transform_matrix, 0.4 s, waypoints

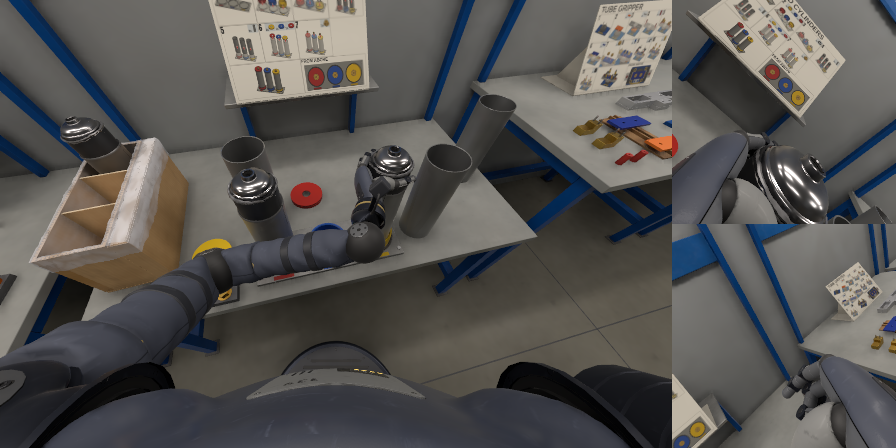R 498 -362 1311, 62 61 -50, 71 -71 0, 38, tips 15 10 125, 15 83 125, 6 44 74, -10 40 66, -22 39 60. L 527 -133 1000, 64 -76 -11, -77 -64 -1, 90, tips 12 5 124, 21 -100 123, 2 -100 125, -12 -101 121, -30 -107 101. Base. Head 0 55. Camera 124 0 1346, 57 0 -82, 0 -100 0
right matrix: 0.352 0.705 0.615 0.498 0.354 -0.709 0.610 -0.362 0.866 0.003 -0.499 1.311; gripper: 0.038; thumb: 0.015 0.010 0.125; index: 0.015 0.083 0.125; middle: 0.006 0.044 0.074; ring: -0.010 0.040 0.066; little: -0.022 0.039 0.060
left matrix: 0.063 -0.769 0.637 0.527 -0.089 -0.640 -0.763 -0.133 0.994 -0.008 -0.109 1.000; gripper: 0.090; thumb: 0.012 0.005 0.124; index: 0.021 -0.100 0.123; middle: 0.002 -0.100 0.125; ring: -0.012 -0.101 0.121; little: -0.030 -0.107 0.101
base: 0.000 0.000 0.000
head: -0.001 0.960

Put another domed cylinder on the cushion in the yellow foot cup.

right matrix: 0.351 0.705 0.616 0.496 0.354 -0.709 0.610 -0.363 0.867 0.004 -0.499 1.312; gripper: 0.039; ring: -0.010 0.040 0.065; little: -0.021 0.039 0.060
left matrix: 0.071 -0.771 0.633 0.526 -0.088 -0.637 -0.766 -0.133 0.994 -0.001 -0.113 1.001; gripper: 0.096; thumb: 0.012 0.010 0.123; index: 0.021 -0.104 0.122; middle: 0.002 -0.104 0.125; ring: -0.013 -0.105 0.121; little: -0.030 -0.112 0.097
